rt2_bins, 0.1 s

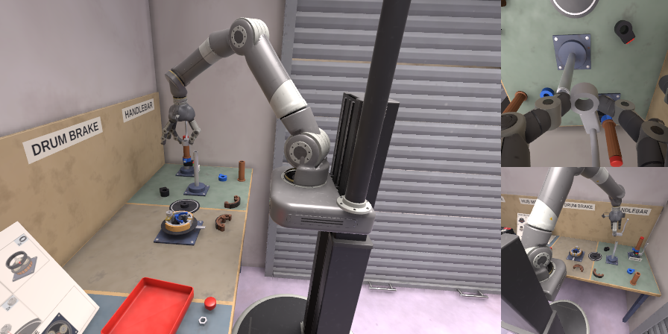R 570 -350 277, -1 -17 -99, 100 -6 0, 27, tips 0 -27 175, 30 95 176, 0 24 178, -30 95 176. Base. Camera 178 810 636, 7 -92 -38, -100 -9 4

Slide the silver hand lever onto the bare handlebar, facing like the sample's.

0 118 119 125 128 128 118 234 128 128 128 128 128 128 128 128 128 128 128 128 128 128 128
